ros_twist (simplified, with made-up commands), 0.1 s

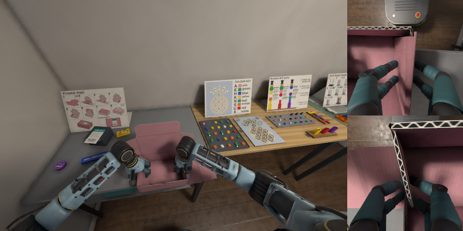R 421 -105 799, 3 0 -100, 1 100 0, 0, tips 17 0 125, 19 13 128, -19 7 127, -19 -7 127. L 414 109 824, 0 -18 -98, -2 98 -18, 29, tips 19 24 130, 19 -21 129, -19 -22 130, -19 23 130. Base. Camera 137 -12 1444, 75 -11 -65, -15 -99 0

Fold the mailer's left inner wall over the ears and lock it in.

right_twist: {linear: {x: 0.000, y: 0.000, z: 0.000}, angular: {x: 0.00, y: 0.00, z: 0.00}}
right_gripper: {position: 0.000}
right_thumb: {thumb_x: 0.000, thumb_y: 0.000, thumb_z: 0.000}
right_index: {index_x: 0.000, index_y: 0.000, index_z: 0.000}
right_middle: {middle_x: 0.000, middle_y: 0.000, middle_z: 0.000}
right_ring: {ring_x: 0.000, ring_y: 0.000, ring_z: 0.000}
left_twist: {linear: {x: -0.002, y: 0.006, z: 0.002}, angular: {x: 0.00, y: 0.00, z: 0.00}}
left_gripper: {position: 0.011}
left_thumb: {thumb_x: 0.000, thumb_y: -0.024, thumb_z: 0.000}
left_index: {index_x: 0.000, index_y: 0.022, index_z: -0.003}
left_middle: {middle_x: 0.000, middle_y: 0.022, middle_z: -0.004}
left_ring: {ring_x: 0.000, ring_y: -0.033, ring_z: -0.001}
cmd_vel: {linear: {x: 0.000, y: 0.000}, angular: {z: 0.00}}
